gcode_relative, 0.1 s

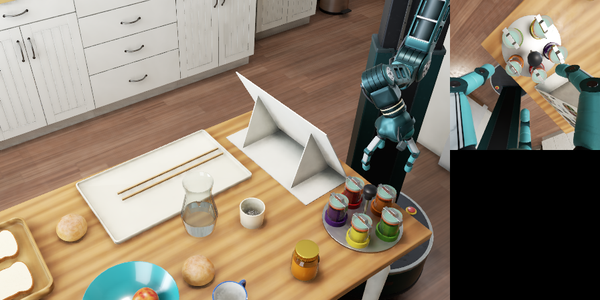R 434 -159 238, 0 0 -100, -50 -87 0, 110, tips 0 -63 153, 55 32 153, -55 32 153. Base. Camera 1504 -528 1155, -76 -5 -65, -7 100 0

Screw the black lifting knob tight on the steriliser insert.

G91 G1 X-6.2 Y6.1 Z10.3 A0.2 B-0.1 C-3.9 S110.5
